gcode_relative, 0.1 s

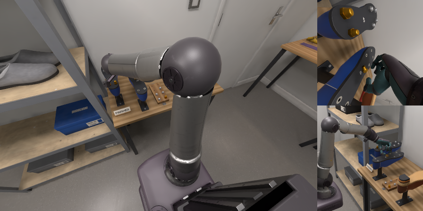R 558 8 194, 0 -66 -75, 100 6 -5, 18, tips 17 24 107, 17 70 108, 6 44 74, -10 40 66, -21 39 59. Base. Camera 10 124 626, 56 -25 -79, -40 -91 0

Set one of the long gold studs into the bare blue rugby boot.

G91 G1 X0.2 Y0.0 Z-1.0 A-2.0 B-0.4 C-3.2 S18.1
